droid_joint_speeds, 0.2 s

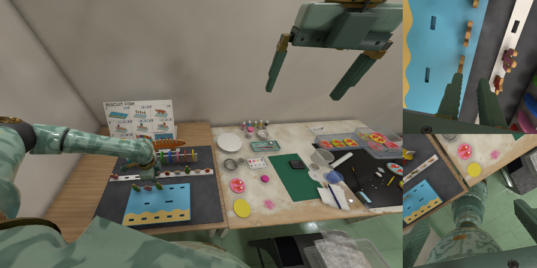R joints 132 26 -100 92 -95 120 -156, 398 -106 594, 0 0 -100, 0 -100 0, 110. L joints 72 62 -111 113 82 -69 9, 332 308 128, 0 -1 -100, 94 34 0, 21. Torso joints 481. Base. Camera 105 21 720, 67 18 -71, 26 -96 0

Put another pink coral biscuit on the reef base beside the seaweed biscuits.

[0.00, 0.00, 0.00, 0.00, 0.00, 0.00, 0.00, 0.00, -0.07, -0.14, 0.12, -0.81, 0.35, 0.27, -0.84, 0.81, 0.000, 0.000, 0.000, 0.00]
